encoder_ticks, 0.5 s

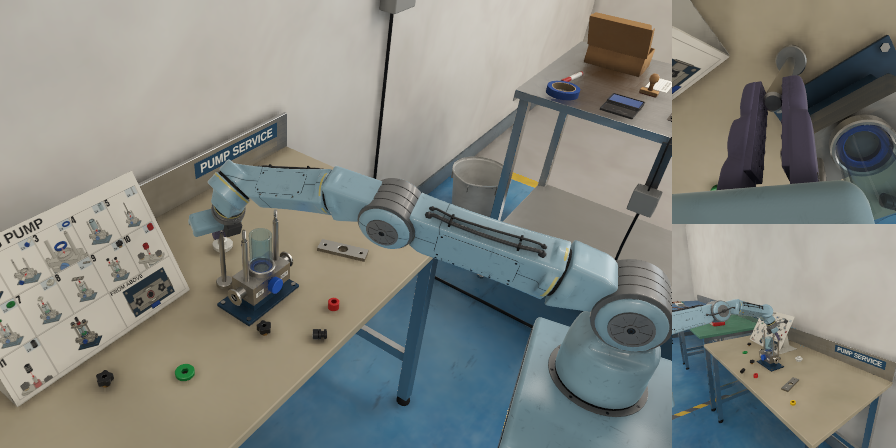R joints -4 78 -11 28 -23 63 -156, 859 -30 938, 37 -25 -89, -57 -82 0, 11. Torso joints 595. Base. Camera 220 840 1752, 32 -74 -59, -90 -42 5
2003,2932,1917,2361,1786,2766,268,11,595,0,0,2048

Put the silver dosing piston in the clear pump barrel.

1997,2837,1905,2393,1764,2854,246,6,595,0,0,2048
